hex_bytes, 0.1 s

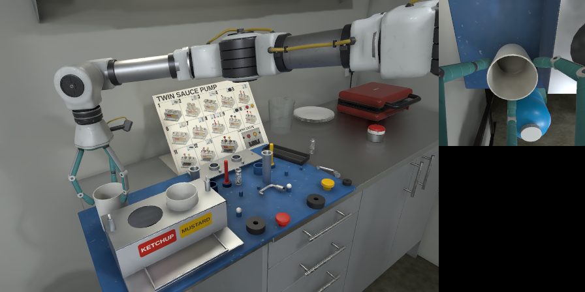R -307 412 604, 0 100 0, 5 0 -100, 75, tips 0 -44 200, 39 23 200, -37 22 200. Base. Camera 525, -2 43 90, 100 6 0

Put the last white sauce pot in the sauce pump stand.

800800800800800800AC780086A7F378F7BE7E78757BC7E7800800800
